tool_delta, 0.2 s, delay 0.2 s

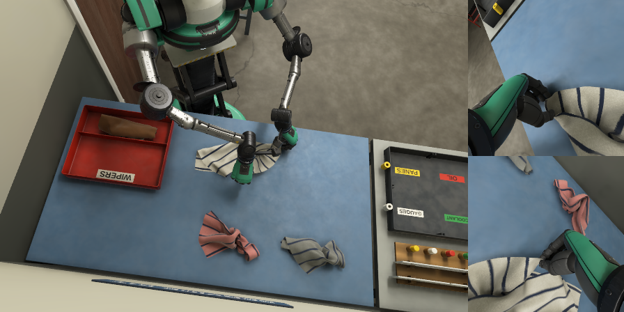R 127 1198 381, 3 96 29, -11 29 -95, 0, tips 14 40 125, 19 51 126, 4 49 125, -13 47 122, -28 49 109. L 281 1237 530, -30 95 5, -93 -30 20, 26, tips 15 -26 124, 21 -67 126, 4 -67 125, -12 -68 121, -28 -70 109. Base. Camera 2083, 6 93 36, 100 -7 0

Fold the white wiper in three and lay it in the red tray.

Rt503523491i500487495m501494497r500501500l500500500 L501500501500505486495t501495499i500503499m500501500r500506500l500506500 B500500500
